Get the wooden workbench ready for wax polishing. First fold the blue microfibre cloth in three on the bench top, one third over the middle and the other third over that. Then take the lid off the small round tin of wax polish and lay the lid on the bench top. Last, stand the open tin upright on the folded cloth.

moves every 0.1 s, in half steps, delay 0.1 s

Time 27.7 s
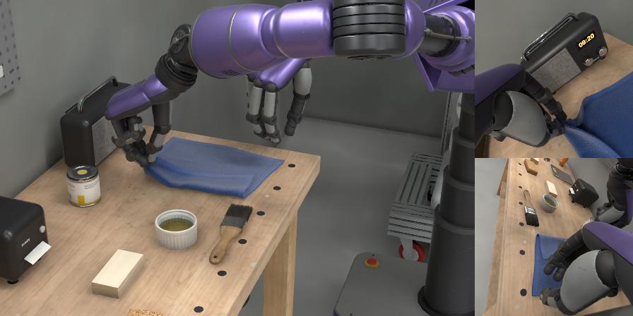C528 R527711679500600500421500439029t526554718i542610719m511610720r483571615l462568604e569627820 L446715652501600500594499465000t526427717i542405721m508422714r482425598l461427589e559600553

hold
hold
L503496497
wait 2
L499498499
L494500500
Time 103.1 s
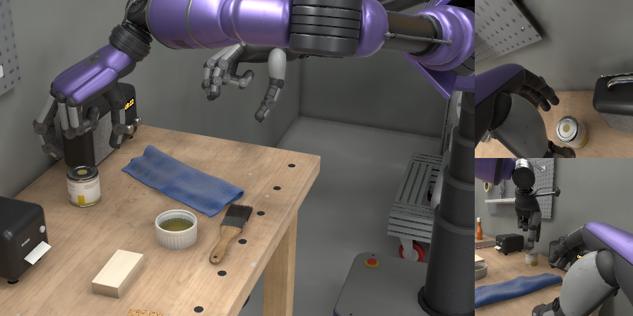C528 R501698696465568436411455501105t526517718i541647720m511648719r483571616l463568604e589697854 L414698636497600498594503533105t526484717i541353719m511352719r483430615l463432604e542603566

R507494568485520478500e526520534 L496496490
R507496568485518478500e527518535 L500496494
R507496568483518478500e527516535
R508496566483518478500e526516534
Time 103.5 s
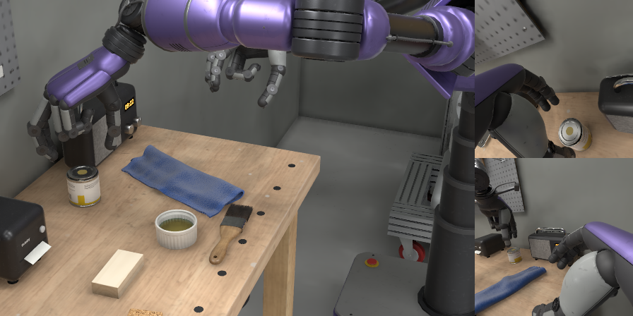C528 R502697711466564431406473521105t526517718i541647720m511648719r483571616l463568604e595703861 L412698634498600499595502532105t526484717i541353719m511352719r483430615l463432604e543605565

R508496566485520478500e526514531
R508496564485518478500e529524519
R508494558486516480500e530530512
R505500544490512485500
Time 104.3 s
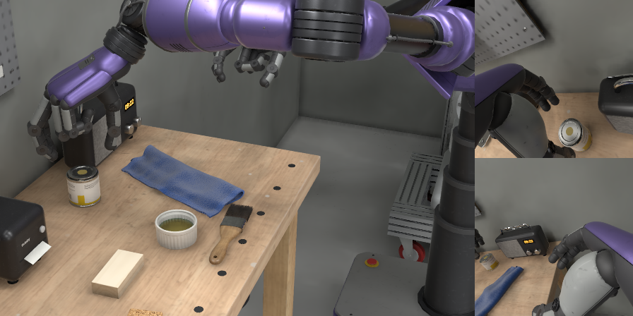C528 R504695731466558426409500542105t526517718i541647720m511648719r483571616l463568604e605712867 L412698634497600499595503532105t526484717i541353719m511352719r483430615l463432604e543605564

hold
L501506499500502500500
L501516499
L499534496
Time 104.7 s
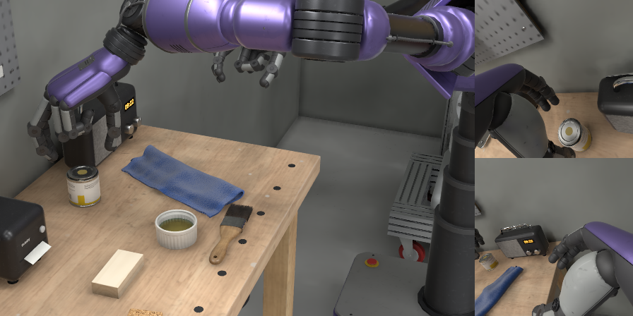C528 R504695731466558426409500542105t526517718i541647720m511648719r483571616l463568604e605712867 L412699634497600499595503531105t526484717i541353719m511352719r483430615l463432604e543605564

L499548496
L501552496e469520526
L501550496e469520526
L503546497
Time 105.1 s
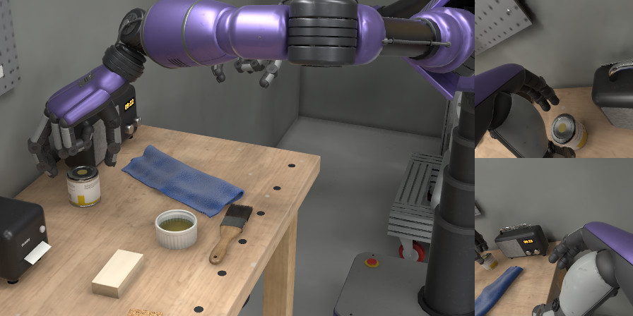C528 R504696731466559426409500542105t526517718i541647720m511648719r483571616l463568604e605712867 L411710634498600499595503531105t526484717i541353719m511352719r483430615l463432604e541608565

L503540497e471500533
L503530500e471494536
L503516500e474488536
L504504499
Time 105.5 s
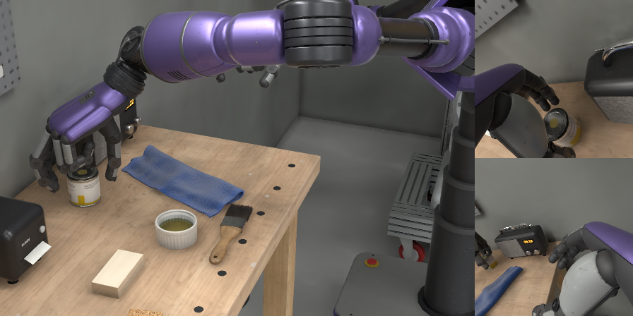C528 R504696731466559426409500542105t526517718i541647720m511648719r483571616l463568604e605712867 L411718634497600499595503531105t526484717i541353719m511352719r483430615l463432604e539609567

L506498497500500500500
hold
Lt500493500i500504500m500504500
Lt500485500i500512500m500512500
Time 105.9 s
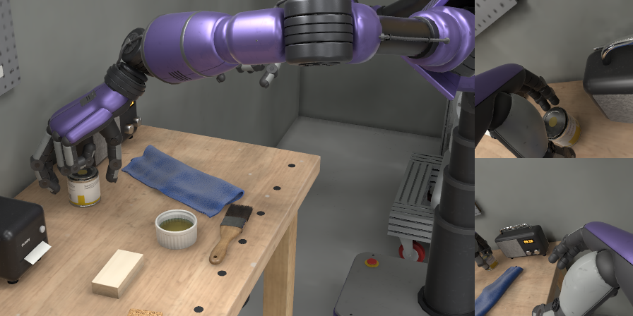C528 R504696731466559426409500542105t526517718i541647720m511648719r483571616l463568604e605712867 L412719634497600499595503531105t526484717i541353719m511353719r483430615l463432604e539608567

Li500512500m500512500
Lt500489500i500512500m500512500
Lt500492500i500512500m500513500
Lt500492500i500511500m500511500
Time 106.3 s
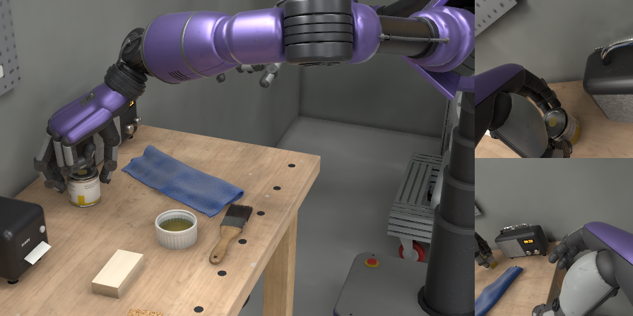C528 R504696731466559426409500542105t526517718i541647720m511648719r483571616l463568604e605712867 L412719634497600499595503531073t526467717i541368719m511368720r483430615l463432604e539608567

Lt500504500i500505500m500506500
Lt501498500i500501500m500502499
Lt501488498i499504499m500504498r500499496l500499496
Lt502478496i499508498m500507497r500500495l501499495
Lt501478496i499509498m500509497r500500495
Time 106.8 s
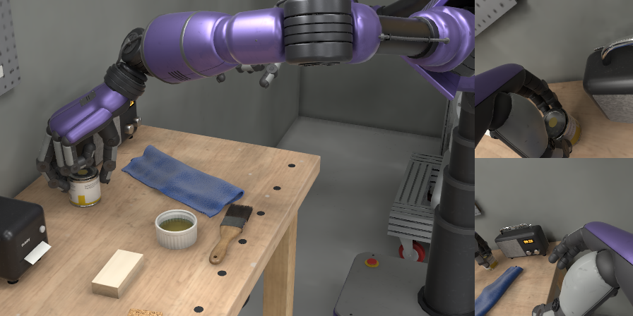C528 R504696731466558426409500542105t526517718i541647720m511648719r483571616l463568604e605712867 L412719634498600499595503531065t526466718i541374720m511375719r483429614l463431603e539608567

L501496499t501477496i499512498m500512497r500500495l501499496
Lt501478496r500499495l501499496
Lr500499495l501499496
Lr500499495l500499496
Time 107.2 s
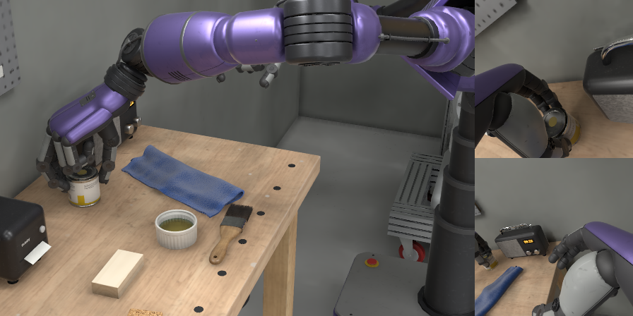C528 R504696731466559426409500542105t526517718i541647720m511648719r483571616l463568604e605712867 L411719634497600499595503531063t526465717i542375719m511376719r483429607l463430596e539608567

Lm499511497r499499495l500499496
Lr499499495l500499496
hold
Lr500498498l500498498
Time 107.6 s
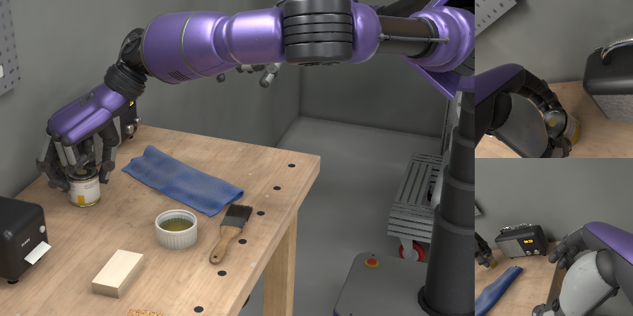C528 R504696731466559426409500542105t526517718i541647720m511648719r483571616l463568604e605712867 L411719634497600499595503531063t526465717i542375719m511376719r483428601l462428591e539608567

hold
Lr499497499
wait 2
L506482500
L507466501
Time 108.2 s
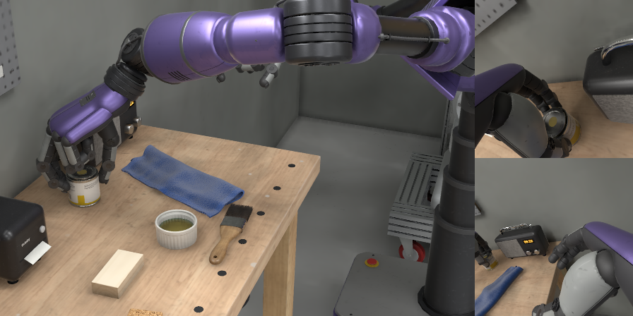C528 R504696731466559426409500542105t526517718i541647720m511648719r483571616l463568604e605712867 L411719634498600499595503531063t526465717i542375719m511376719r482426598l462426589e539608567

L511436505
L521418512
L541426529499496499500
L564452546499490499500
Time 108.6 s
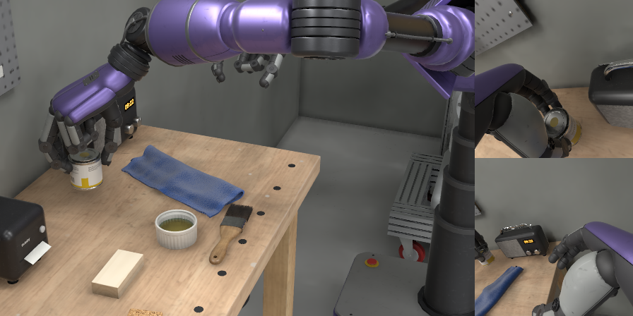C528 R504696731466558426409500542105t526517718i541647720m511648719r483571616l463568604e605712867 L414705636496600500595504531062t526464717i542375719m510376719r482425598l462426589e542604565

L577480555499488499500
L583494558499488496500e470478546
L584500559498488493500
L584502562498490493500
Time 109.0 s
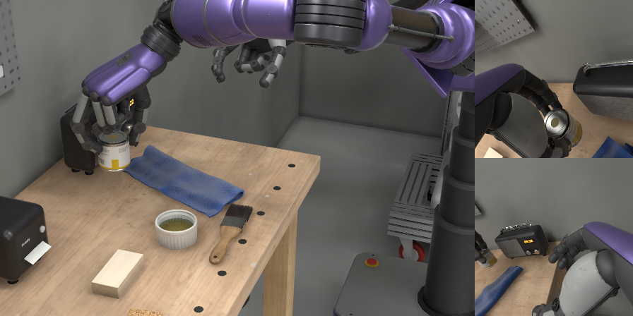C528 R504696731466558426409500542105t526517718i541647720m511648719r483571616l463568604e605712867 L431701649494600500591506540062t526464717i542375719m510376719r482425598l462426589e544599566

L584502562498490493500
L584502559498490490500
L583502561500490492500e457474573
R503498500 L583502561498488493500e457476573
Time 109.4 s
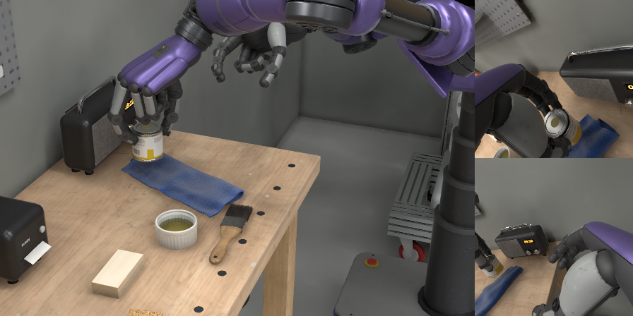C528 R504696731466558426409500542105t526517718i541647720m511648719r483571616l463568604e605712867 L449702662495600499587505548062t526464717i542375719m510376719r482425598l462426589e541593573

L584502562498488493500
L584502562498490493500
L584500562500490492500
L584502562500488492500
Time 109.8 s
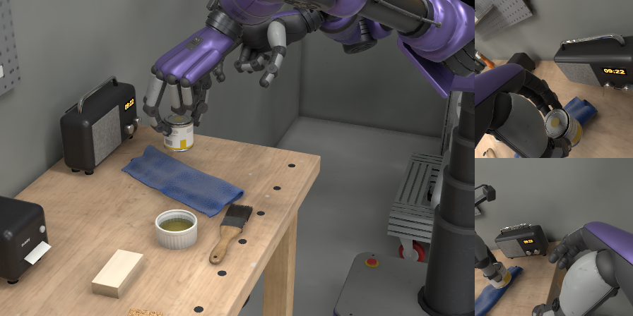C528 R504696731466558426409500542105t526517718i541647720m511648719r483571616l463568604e605712867 L467702676495600498582505557062t526464717i542375719m510376719r482425598l462426589e536587585

L584506562500488494500e459486591
L579516560500490494500
L556548540
L530574521501498493500
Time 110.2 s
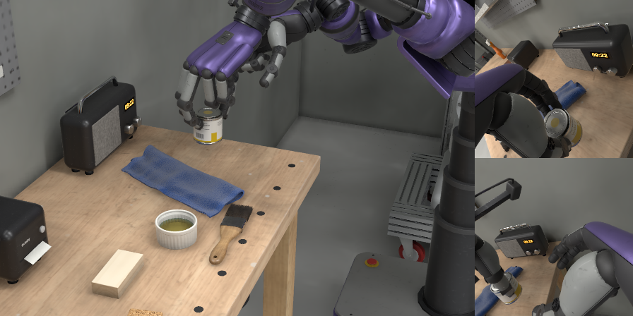C528 R504695731466558426409500542105t526517718i541647720m511648719r483571616l463568604e605712867 L484705689495600498577505564062t526464717i542375719m510376719r482425598l462426589e530581602

L513568507501500493500
L506542500e475536517
L506516500e483526509
L506508500e486520509
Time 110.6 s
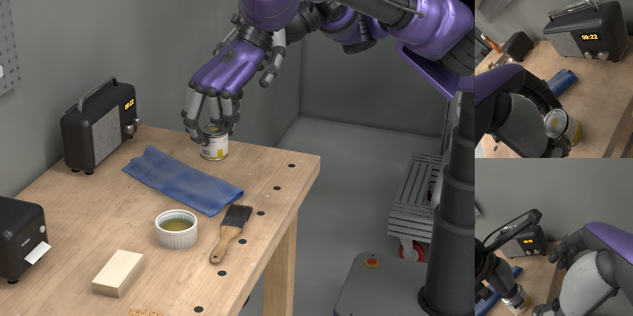C528 R504696731466558426409500542105t526517718i541647720m511648719r483571616l463568604e605712867 L486717690497600498576504564062t526464717i542375719m510376719r482425598l462426589e525585609

L503510500
hold
L504510499
hold
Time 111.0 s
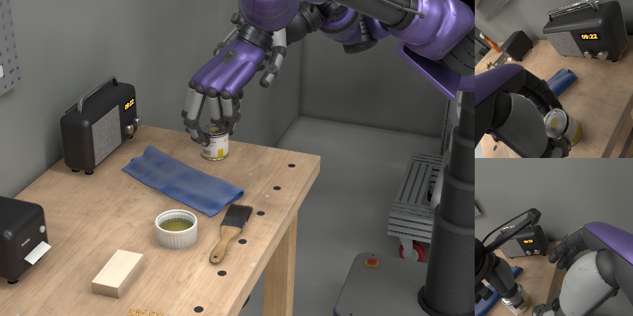C528 R504696731466558426409500542105t526517718i541647720m511648719r483571616l463568604e605712867 L486717690497600498577503564062t526464717i542375719m510376719r482425598l462426589e525586608

Lt501484497i498509498m501507498r500499499
Lt500495499i499503499m500503499l500501500
Lt500501500i500499500m500499500r500501500l500500501
Lt500502500i500498500m500498500r500501500l501500500
Lt500503500i500497500m500497500l501500500
Lt500504500i500496500m500496500
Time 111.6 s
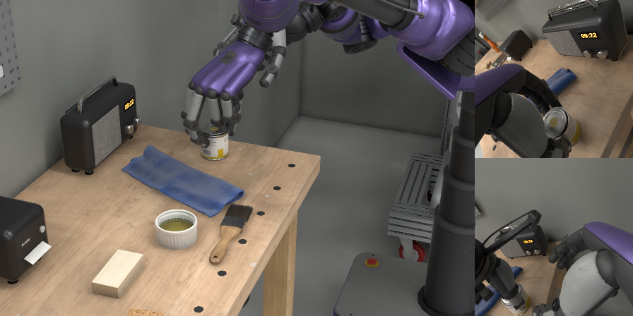C528 R504696731466559426409500542105t526517718i541647720m511648719r483571616l463568604e605712867 L486719690498600498577503564066t526466717i542373719m510374719r482426599l461427590e524586608

Lt500511500i500488500m500487500r500502507l501503504
Lt501508500i500489500r500502506l501502504
Lt501505501m501492500r500502512l501503509
Ll501502506
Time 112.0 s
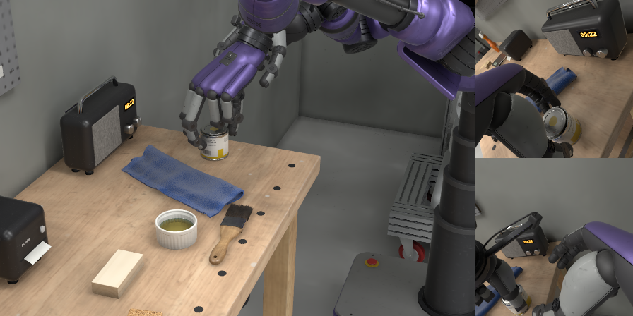C528 R504695731466558426409500542105t526517718i541647720m511648719r483571616l463568604e605712867 L486719690498600498577503564087t526475717i542362719m510362719r483428604l462429593e524586609

Lr500501508l500501503
Ll501500503
Lr500500503
L501494499l501500503
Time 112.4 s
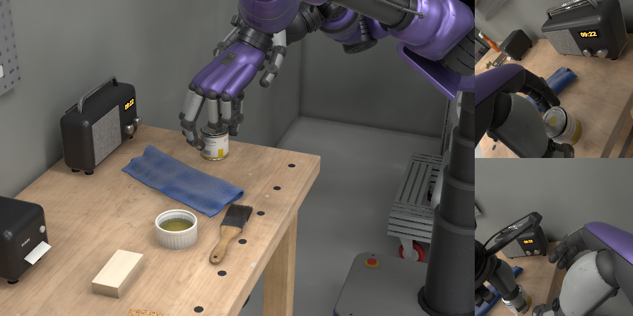C528 R504695731466558426409500542105t526517718i541647720m511648719r483571616l463568604e605712867 L486719690498600498577503564090t526476718i542360719m511360719r483430614l462431599e524586609

L503486500l500500503
L503474500
L503466500l501501502
L504462501501500499500
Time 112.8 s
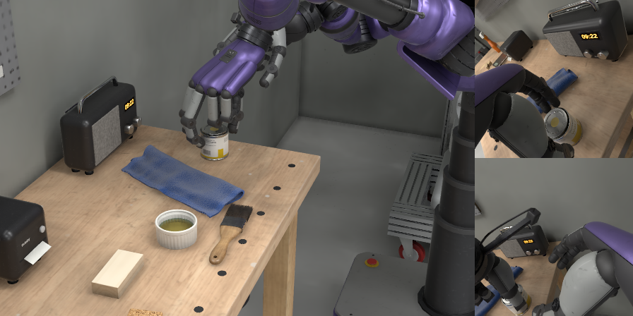C528 R504696731466558426409500542105t526517718i541647720m511648719r483571616l463568604e605712867 L486716690498600498577503564090t526476718i542360719m511360719r483429616l462431603e525585608

L506464503503498497500
L504472501503498497500
L504484501
L503494500500500497500
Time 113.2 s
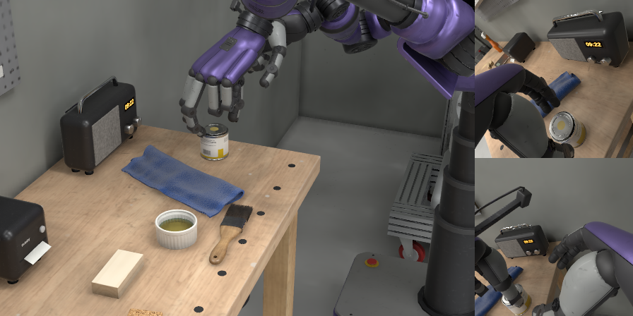C528 R504695731466558426409500542105t526517718i541647720m511648719r483571616l463568604e605712867 L487709691499600500576500565090t526476718i542360719m511360719r483429616l463432604e528582605

L501498501
hold
hold
L504498499
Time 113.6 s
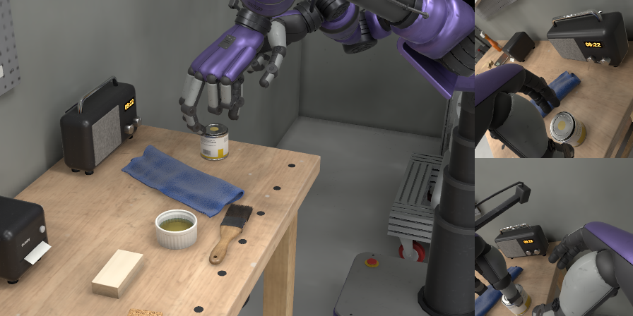C528 R504696731466558426409500542105t526517718i541647720m511648719r483571616l463568604e605712867 L487708691501600500576499565090t526476718i542360719m511360719r483429616l463432604e528582605

Lt500504501i498493502m499508497
Lt500517502i494480503m498531480
Lt500530501i491470501m498553450
Lt500530498i490474497m500550428
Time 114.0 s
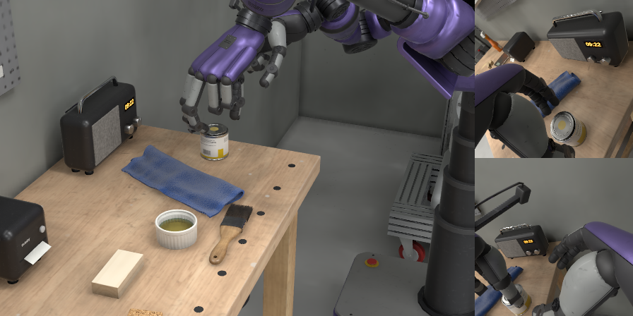C528 R504696731466558426409500542105t526517718i541647720m511648719r483571616l463568604e605712867 L487708691501600500576500565095t526484719i539349722m510375711r483429616l463432604e528582605

Lt500523496i491481495m502523443
Lm502507469
Lm501501488
hold
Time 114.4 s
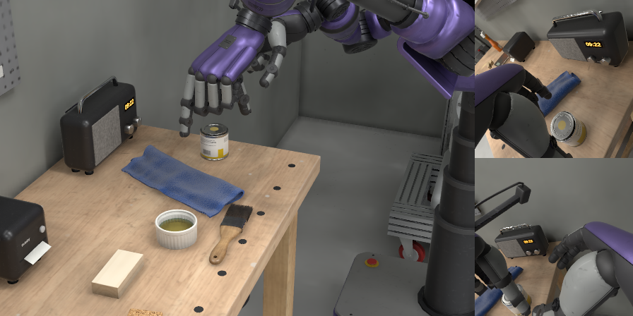C528 R504695731466558426409500542105t526517718i541647720m511648719r483571616l463568604e605712867 L487708691501600500576500565121t526518716i527319718m511422635r483429616l463432604e528581605

hold
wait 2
Lt500495501i500503501
R500502494 Lt500486502i499516502
R497508486 Lt500484501i500518502
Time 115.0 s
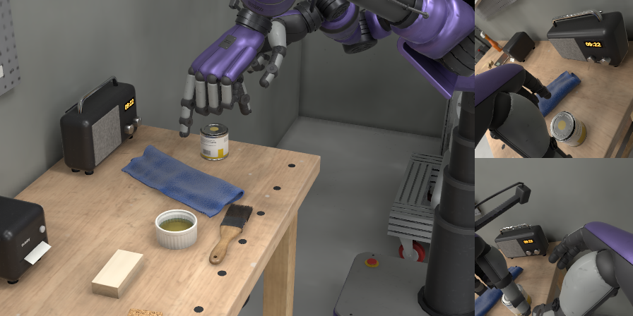C528 R504696731466558426409500542105t526517718i541647720m511648719r483571616l463568604e605712867 L487708691501600500576500565117t526515717i527321718m511423630r483429616l463432604e528581605

R493516476 Lt500488500i500513500
R490520468500500500500 Lt500490500i500511500
R490524465e493510476 Lt500488500i500512500
R488528463e494510477 Lt500488500i500512500
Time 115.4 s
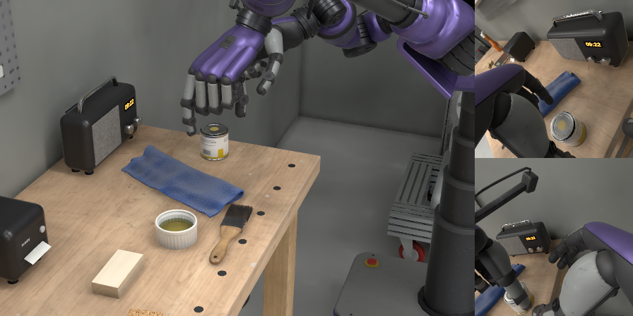C528 R502700726467559426409500541105t526517718i541647720m511648719r483571616l463568604e604713863 L487708691501600500576500565088t526497718i526343720m511423630r483429616l463432604e528581605

R488528463 Lt500489500i500511500
R488526463 Lt500490500i500512500
R489526462 Lt500490500i500512500
R488528463 Lt500490500i500512500
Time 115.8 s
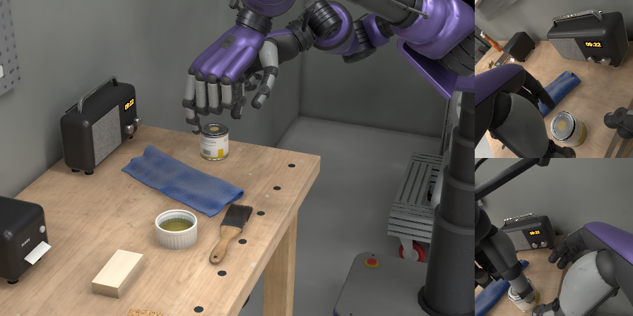C528 R498706718467559426409500541105t526517718i541647720m511648719r483571616l463568604e602716857 L487708691501600500576500565064t526482718i526359720m511423630r483429616l463432604e528582605

R487528465e495508473 Lt500490500i500512493
R488526463e494504475 Lt500490500i500511488
R488526463 Lt500490495i500505491
R488526463 Lt500490488i500501495
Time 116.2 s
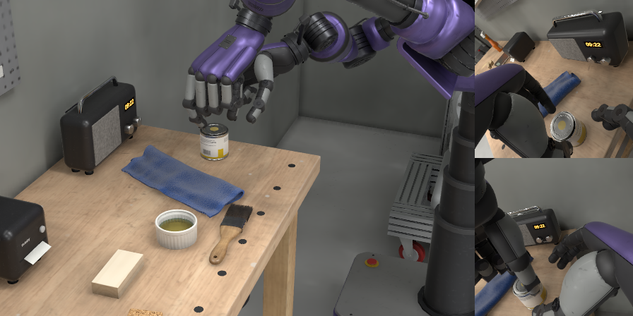C528 R495713710467559426409500541105t526517718i541647720m511648719r483571616l463568604e601718850 L487708691501600500576500565043t526469718i527376710m511424630r483429616l463432604e528582605

R488522463 Lt500498500i500504499m500500499r500500499l500500499
R488520466 Lt501490503i502515496m500500495r500500496l500499496
R491516469e493500476 Lt500498495i500499500m500501500r499500500l500499500
R491514472 Lm500500502r500500502l500500502
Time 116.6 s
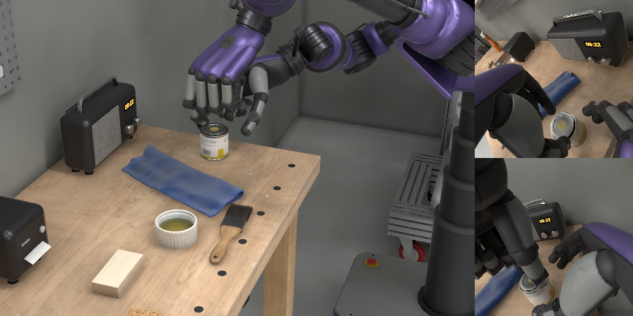C528 R491718702467559426409500541105t526517718i541647720m511648719r483571616l463568604e600720842 L487708691501600500576500565028t527458715i528385706m511424627r483430613l463431602e528582605

R490512470 Lt499504493r500500502
R490514470
R490512470e491496478 Ll501500500
R492510473e481480490
